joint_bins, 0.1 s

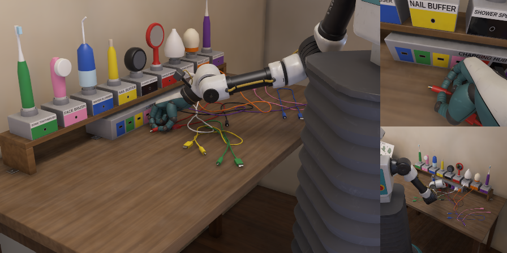R joints -4 31 80 19 -31 62, 461 -462 -3, 40 34 -85, 66 -76 0, 0, tips 19 33 107, 19 54 108, 6 44 67, -9 40 59, -21 39 54. Torso joints 427. Base. Camera 469 827 533, -8 -92 -38, -100 9 -1

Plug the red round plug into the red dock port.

123 129 134 125 127 133 0 129 133 125 129 124 124 128 128 128 128 128 128 128 128 128 128 128 128 128
